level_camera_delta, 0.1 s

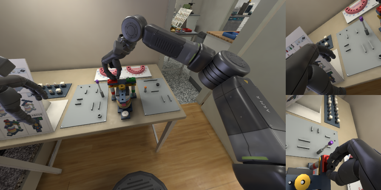R -125 270 377, 1 100 -1, -97 1 24, 13, tips 14 32 124, 24 60 126, 6 61 125, -10 40 63, -21 39 56. L -303 237 166, 0 100 1, 36 1 -93, 74, tips 15 -2 124, 24 -91 126, 7 -92 125, -10 -40 66, -21 -39 59. Base. Camera 1250, 3 72 69, 100 -4 0

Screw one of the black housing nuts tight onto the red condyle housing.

R499500500501554500487t503514496i498492497m500494497r500500497l500500498 L500500500500500500501t500500500i500500500m500500500r500500500l500500500 B500500500
